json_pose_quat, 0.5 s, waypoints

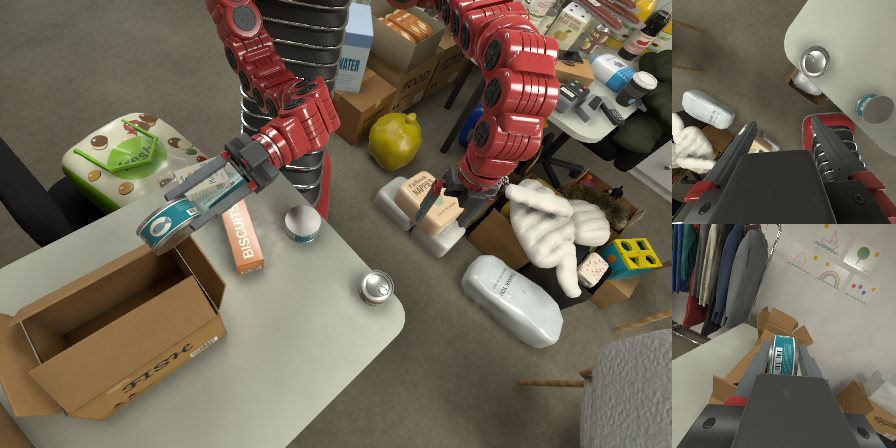R 733 -69 1075, 77 -64 -6, -58 -74 35, 40. L 606 375 947, 0 0 -100, 0 -100 0, 80. Camera 1006 83 1531, -52 11 -85, -5 99 16
{"right": {"position": [0.733, -0.069, 1.075], "rotation": [0.342, 0.719, -0.121, 0.593], "gripper": 0.040}, "left": {"position": [0.606, 0.375, 0.947], "rotation": [0.001, 1.000, 0.000, -0.002], "gripper": 0.080}}

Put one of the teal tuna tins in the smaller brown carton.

{"right": {"position": [0.811, -0.155, 1.058], "rotation": [0.217, 0.773, -0.336, 0.492], "gripper": 0.030}, "left": {"position": [0.606, 0.375, 0.948]}}
